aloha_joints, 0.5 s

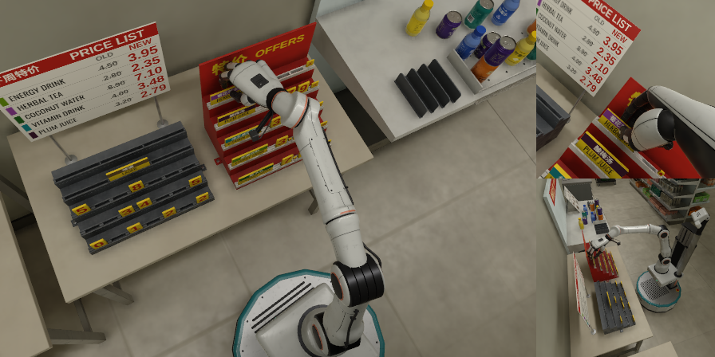R joints 18 10 79 21 43 -50, 770 -124 268, 39 2 -92, 92 7 39, 13, tips 24 69 172, 30 104 179, 5 102 180, -13 47 95, -28 47 89. Torso joints 262. Base. Camera 223 278 1353, 24 -28 -93, -58 -81 9
[0.316, 0.183, 1.375, 0.369, 0.752, -0.870, 0.09, 0.024, 0.069, 0.172, 0.030, 0.104, 0.179, 0.005, 0.102, 0.180, -0.013, 0.047, 0.095, -0.028, 0.047, 0.089, 0.262, 0.000, 0.000, 0.000]

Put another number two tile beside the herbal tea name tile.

[0.273, 0.097, 1.415, 0.265, 0.769, -0.752, 0.08, 0.025, 0.070, 0.172, 0.030, 0.104, 0.178, 0.006, 0.100, 0.178, -0.013, 0.046, 0.095, -0.027, 0.048, 0.089, 0.262, 0.000, 0.000, 0.000]
